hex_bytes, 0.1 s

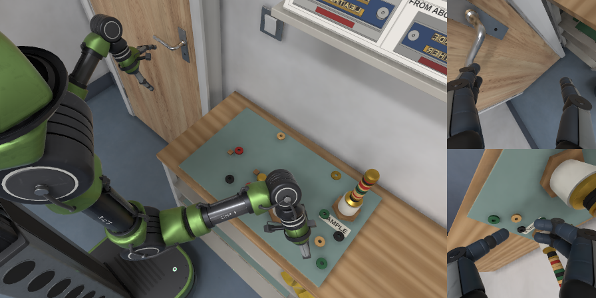R 214 867 292, 37 91 17, -9 -15 98, 36, tips 0 -27 130, 12 26 131, -12 26 131. L -282 778 883, 37 76 54, -3 59 -81, 126, tips 0 75 145, 12 -74 147, -12 -74 147. Base. Camera 1775, -2 83 56, 100 2 0

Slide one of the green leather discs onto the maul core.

7B87E785B84F7E78E2B71800800800800800800800800800800800800800800800000800800800800800800800800800800800800
